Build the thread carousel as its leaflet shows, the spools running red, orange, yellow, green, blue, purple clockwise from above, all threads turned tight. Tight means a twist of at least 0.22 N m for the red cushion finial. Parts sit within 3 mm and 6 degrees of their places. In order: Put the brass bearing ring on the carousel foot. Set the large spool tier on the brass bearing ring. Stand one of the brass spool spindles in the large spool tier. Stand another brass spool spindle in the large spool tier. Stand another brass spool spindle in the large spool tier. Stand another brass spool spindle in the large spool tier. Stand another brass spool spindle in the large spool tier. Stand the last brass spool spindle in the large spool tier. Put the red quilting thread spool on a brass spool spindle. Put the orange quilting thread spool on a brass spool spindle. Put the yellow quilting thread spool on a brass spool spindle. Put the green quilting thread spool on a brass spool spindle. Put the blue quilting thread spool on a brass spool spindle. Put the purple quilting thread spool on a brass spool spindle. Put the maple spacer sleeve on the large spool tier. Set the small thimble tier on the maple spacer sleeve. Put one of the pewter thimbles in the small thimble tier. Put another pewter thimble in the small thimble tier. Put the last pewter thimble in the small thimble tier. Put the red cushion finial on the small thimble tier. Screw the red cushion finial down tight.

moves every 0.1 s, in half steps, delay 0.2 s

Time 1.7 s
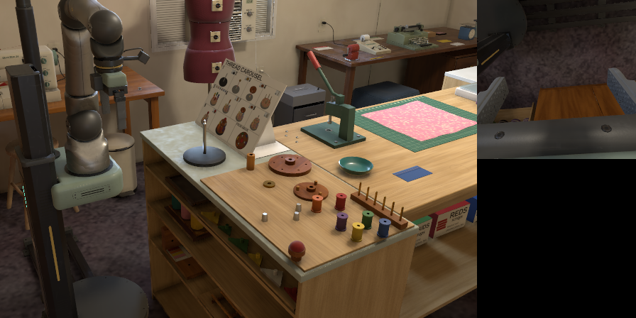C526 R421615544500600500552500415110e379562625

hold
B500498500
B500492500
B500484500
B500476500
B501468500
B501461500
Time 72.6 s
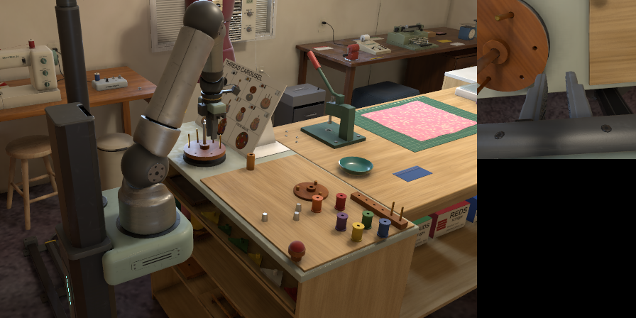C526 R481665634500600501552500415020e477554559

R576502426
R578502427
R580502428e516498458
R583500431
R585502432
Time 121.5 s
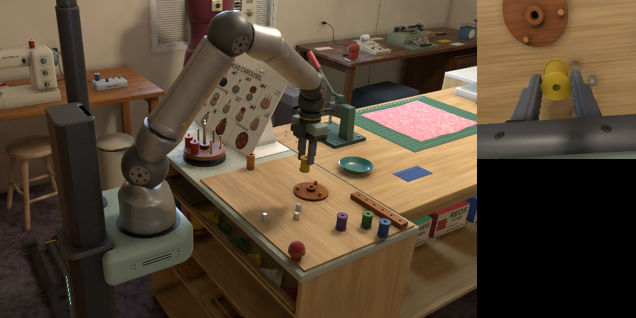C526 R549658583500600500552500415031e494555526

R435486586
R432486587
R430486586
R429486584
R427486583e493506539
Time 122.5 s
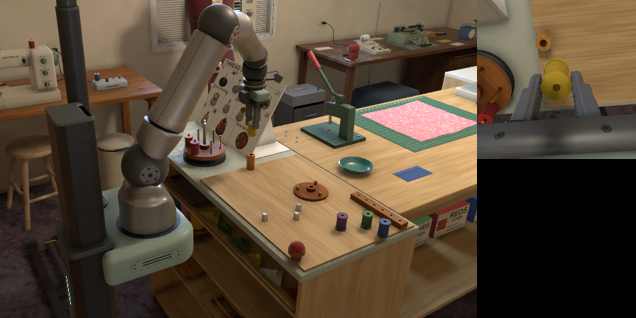C526 R510650630500600500552500415031e487555549

R421486577
R421486577
R421488577
R420490576e487528562
R421496574
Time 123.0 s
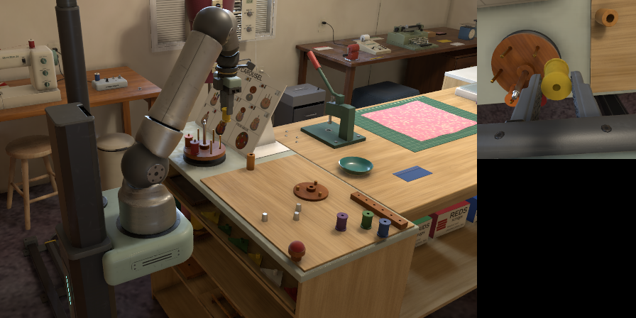C526 R486646653500600500552500415031e481560567

R427506572
R439518558
R458526541
R478528522
R492528509
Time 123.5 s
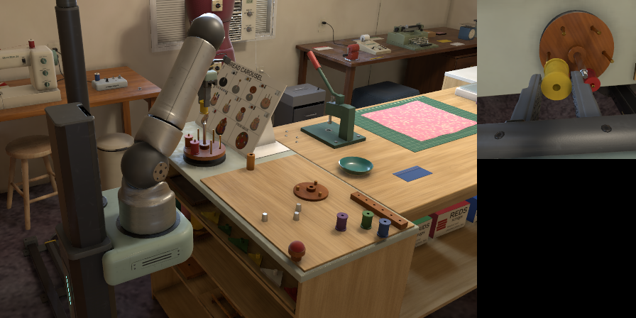C526 R470648669500600500552500415031e477567580

R499520502
R500510500
hold
hold
hold
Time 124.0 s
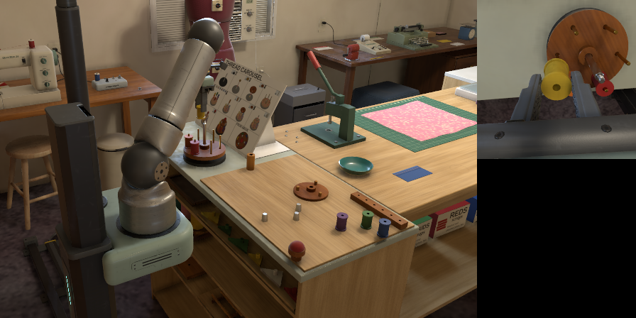C526 R468653671500600500552500415031e477570584

R493516496
R487534491
R488538492
R493532496
R497530498
R498530499e509514508
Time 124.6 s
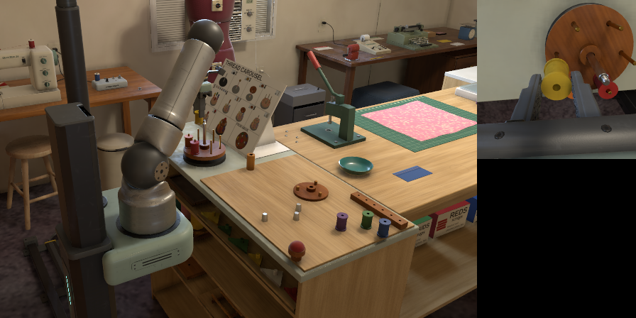C526 R466659670500600500552500415031e477571585

R500534500e509516511
R502540501e508516513
R500548500
R500552500
R500538500
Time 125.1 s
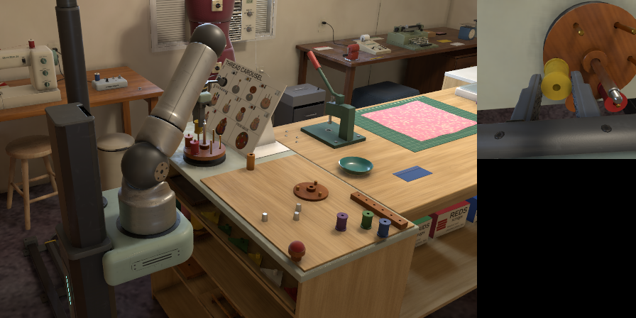C526 R465669670500600500552500415031e478574587

R500520500
R500508500
hold
hold
hold
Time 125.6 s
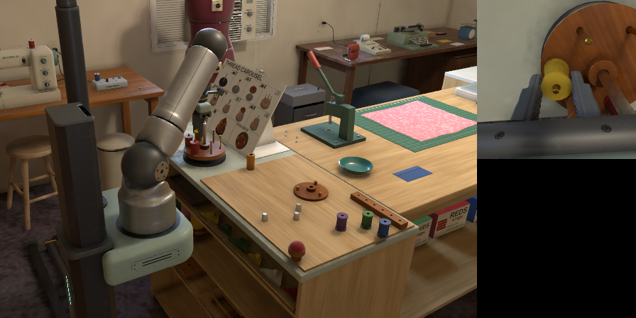C526 R465677670500600501552500415031e479577590

R500500500500500500510
hold
hold
hold
R500498500
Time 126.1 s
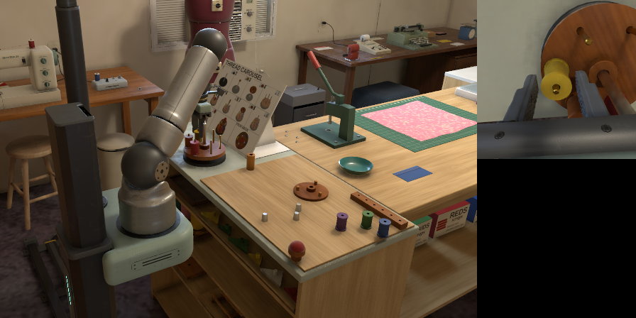C526 R465677670500600500552500415041e479577590

R500480500
R500456500
R500428500
R501408498
R509406490
R522416478498498499503e504468462
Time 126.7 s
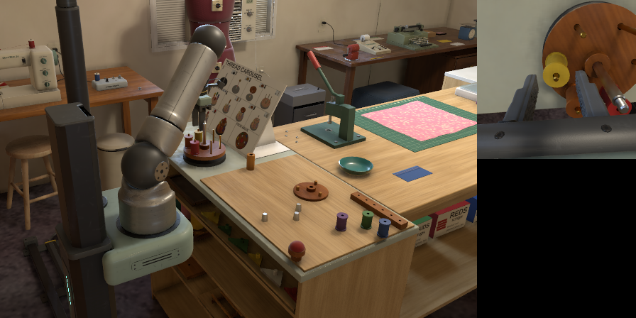C526 R465665670500600501552501415041e477572585

R545444458
R565474440499498502500
R575496428499496502500
R576510426500496500500
R576514426
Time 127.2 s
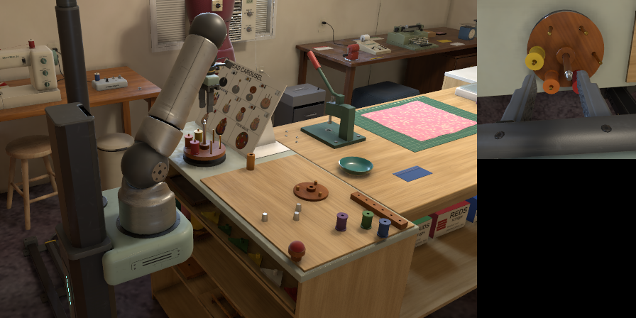C526 R475650661500600500553500415044e480564574

R576514426500498500500
R579516426e522486445
R579516426498496499500
R579514426
R576514426500498500500
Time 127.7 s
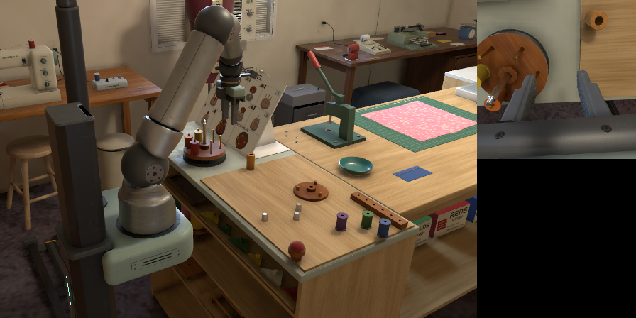C526 R496653640500600501556501417044e485557558

R576514426500498500500
R576516426
R578516427500496500500e524502458
R579514426e526506457
R578514424500498500500
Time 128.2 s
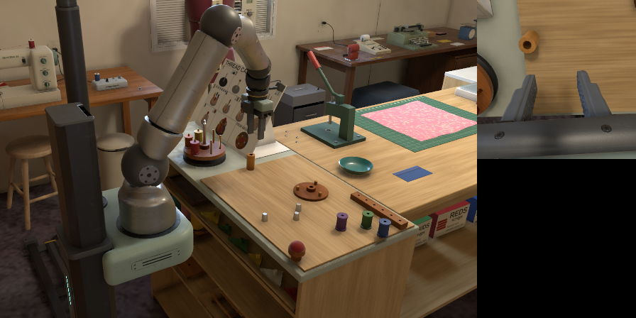C526 R517657620500600500558500418044e488555546

R576516426498498499500
R578516427498496499500
R578514427
R578514424500498500500
R578516424500496500500e531520461
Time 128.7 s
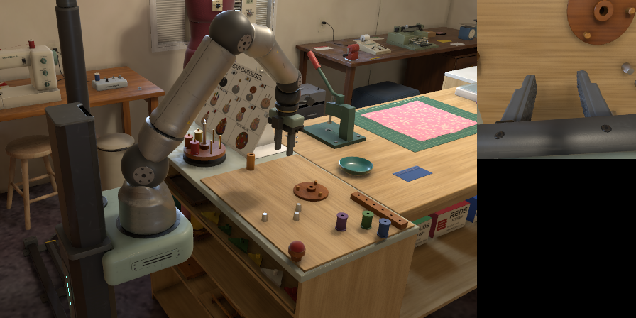C526 R539661600500600500561500421044e495557535

R576516426e534522460
R578514427500498500500
R578514427
R578516424498498499500
R578516424498496499500
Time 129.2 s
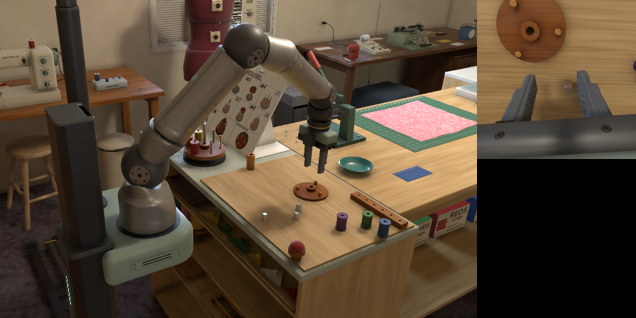C526 R560665579500600500563501422044e503562525

R576516426500496500500
R575520428e536540464
R572522433501498498500e537544467
R560524444
R546524456498498499500
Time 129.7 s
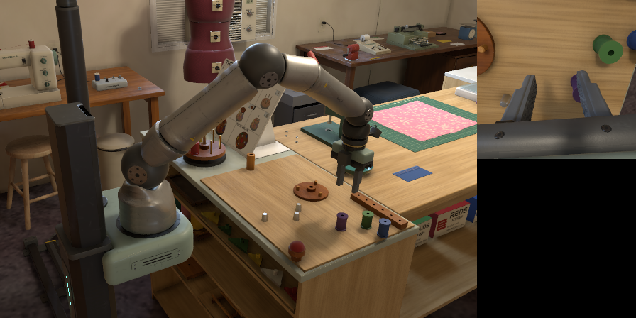C526 R582670558499600500565500424044e513571516

R529524471498498499500
R515524486
R506518494
R503510499
hold
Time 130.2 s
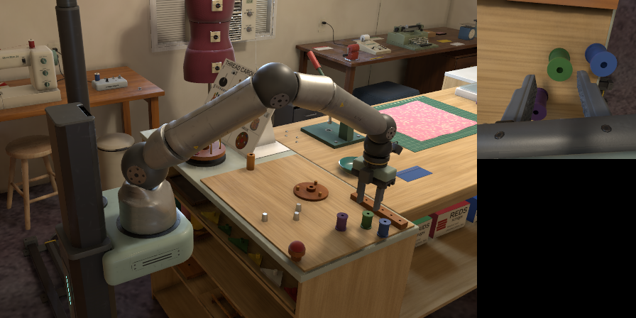C526 R593677548500600500566500425044e519580512

hold
hold
R500518500
R501534498
R501536498
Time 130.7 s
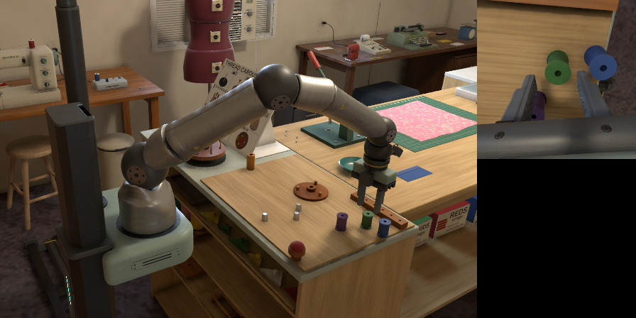C526 R593678548500600500566500425044e519580512

R502524501
R500514500
R500508500
R500504500
hold
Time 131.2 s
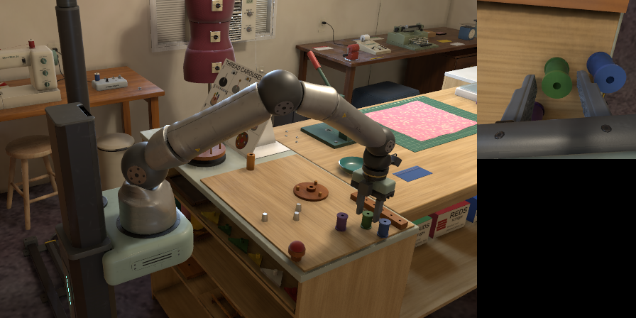C526 R593685547500600500566500425044e522584512

R502500501500500500460
R500498500500500500460
R500500500500500500463
R500500500
hold
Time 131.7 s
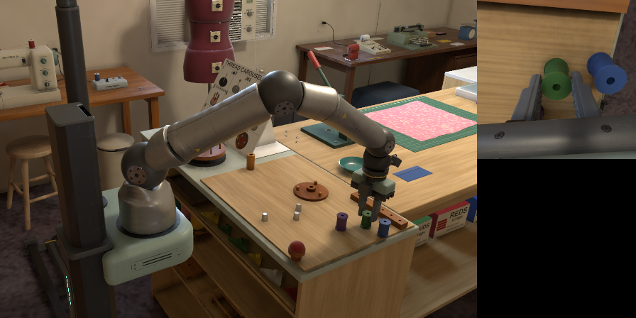C526 R593686548500600500566500425031e522584512

hold
R494480506
R484462516
R464458539
R447464561e473462518
R434468573
R429474577
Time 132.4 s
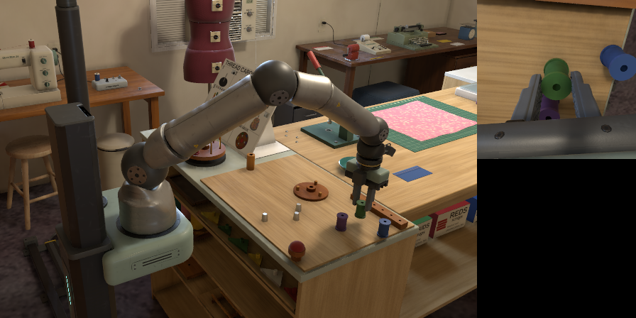C526 R588678554500600500566500425031e518579514

R426478581
R426482581
R427482579
R426482581e475478534
R426482581e478482533
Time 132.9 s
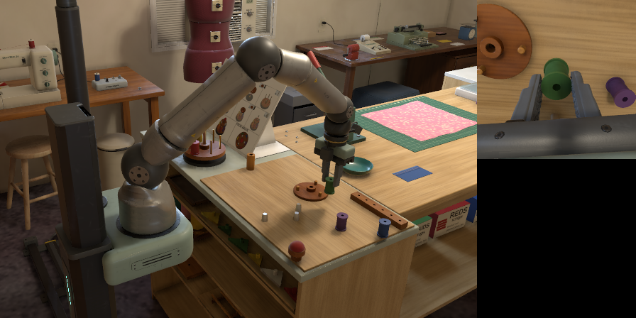C526 R568672575500600500566500425031e510568523

R426482581
R427482583
R426482581
R427482579
R426482581
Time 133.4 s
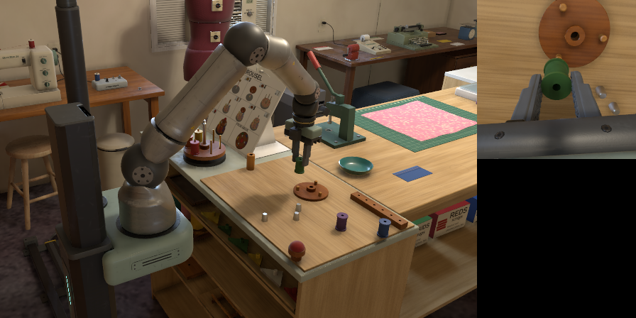C526 R548667598500600500566500425031e502562534

R426482581e486498539
R428482582
R428482582
R425482582
R426482581
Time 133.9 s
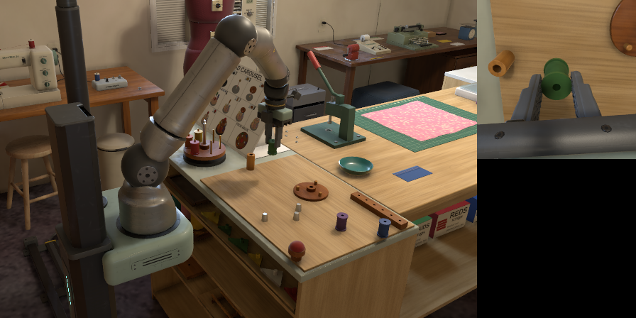C526 R527662620500600500566500425031e497560545

R428482582
R428484582
R426484581e487516552
R426482581e487520552
R427482579
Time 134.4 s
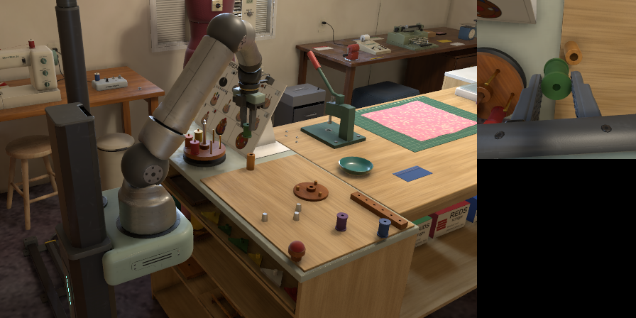C526 R507657642500600500566500425031e491562560

R427484579
R431486577
R443492563
R455496549
R468500536
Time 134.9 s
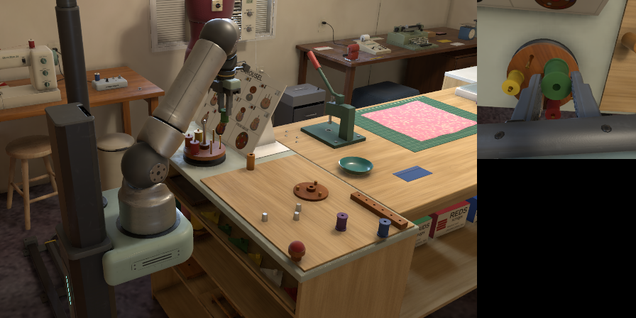C526 R486653665500600500566500425031e484570578

R479504524
R491506510
R498506503
R500504500
hold
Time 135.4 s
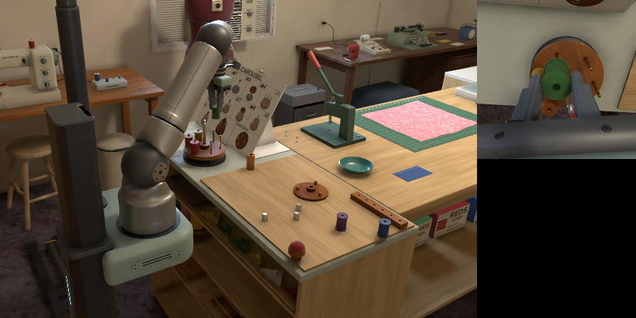C526 R481653671500600500566500425031e482572583

hold
hold
R494516494
R488532489
R490536491e509504501
R493532496
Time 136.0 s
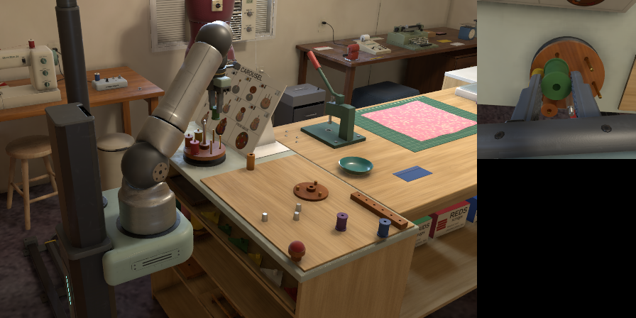C526 R481655670500600500566500425031e482572583

R499532497
R498532499
R500536500
R500540500
R500548500
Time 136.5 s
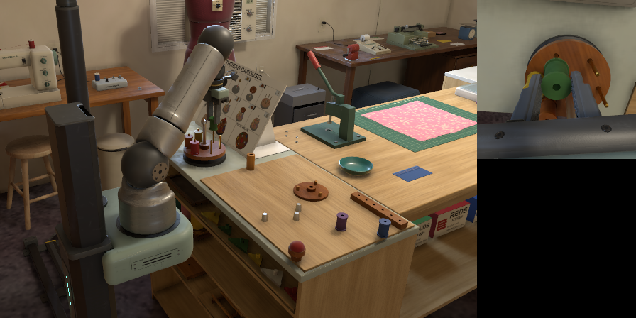C526 R479665669500600500566500425031e484575585

R500550500
R500538500
R500520500
R500506500
R500502500
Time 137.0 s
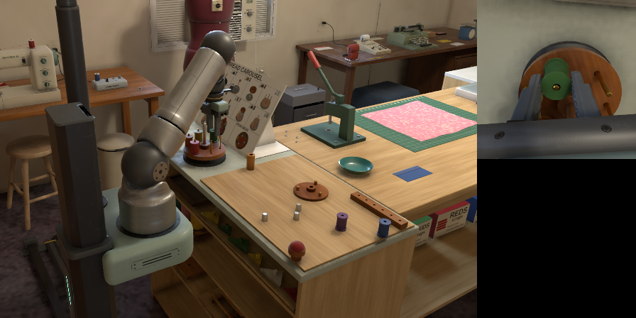C526 R479676669500600500566500425031e485579588

hold
hold
R500500500500500500510
hold
hold
hold
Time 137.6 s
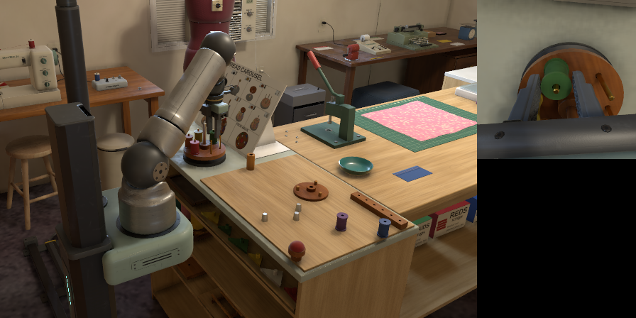C526 R479677669500600500566500425041e485579588

R500488500
R500466500
R504452493
R517456482
R535470463500502500503e518476459
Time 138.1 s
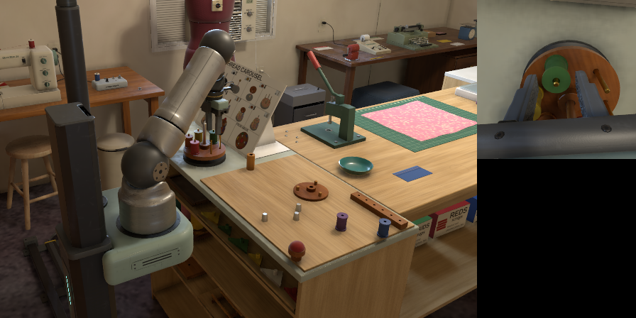C526 R479671669500600500566500425041e484576586

R555484440
R569492426500502500500
R574498422500504500500
R575504421
R576504419499504502500
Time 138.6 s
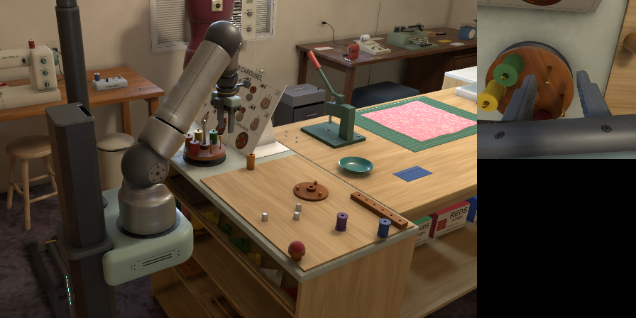C526 R494666652500600501564500424044e490568571

R575504421e525484442
R575504421498502499500e522486442
R575504421498504499500
R574502422
R575504421500502500500
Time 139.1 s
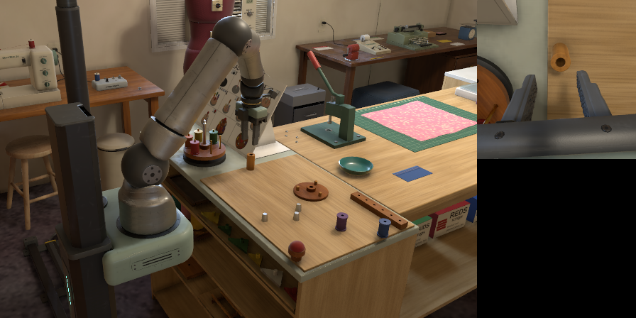C526 R513668632500600500563500422044e495564558

R576504419500504500500
R574502419
R574504419500502500500e519500450
R575504421500504500500e522504452
R575504421e520506456
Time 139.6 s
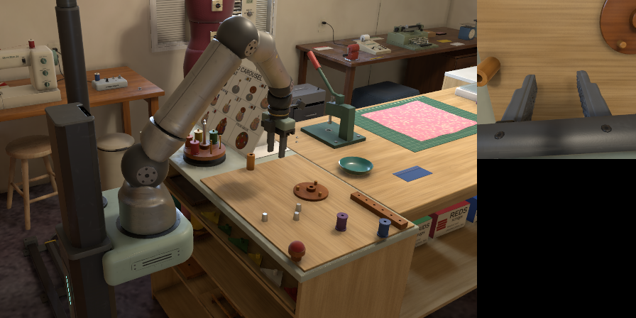C526 R534668610500600501560500420044e498561544

R574504422498502499500e518508459
R575504421498504499500
R575504421
R573504421500502500500
R575502421500504500500
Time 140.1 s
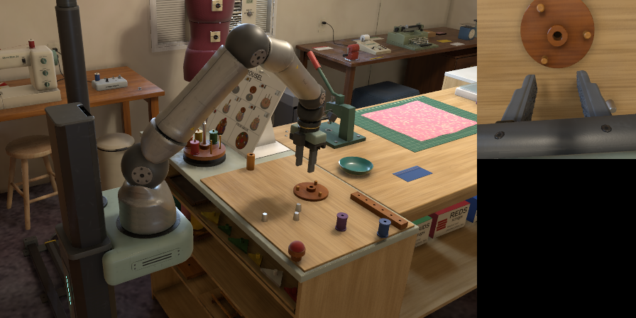C526 R555670589500600500558500418044e503563532

R575502421500504500500
R575504421e527526460
R575504421500502500500e528530459
R575504421498504499500e527532463
R574506419498504499500e528534469
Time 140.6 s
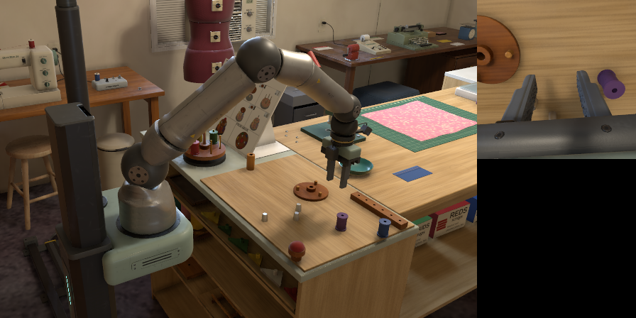C526 R575670567499600500556501417044e510568521

R573508421
R571510423500502500500
R564514434500504500500
R550518447
R535520463
